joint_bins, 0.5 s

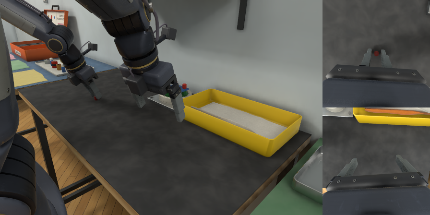R joints 20 2 41 121 -36 47 -146, 402 -164 921, 38 3 -92, 9 -100 0, 110. L joints 24 15 33 123 -60 34 -130, 446 214 842, 42 0 -91, 0 -100 0, 26. Torso joints 388. Base. Camera 60 -515 1144, 64 65 -41, 71 -71 -1

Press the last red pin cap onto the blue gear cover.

128 128 128 128 128 128 128 254 128 129 127 128 126 127 130 0 128 128 128 128
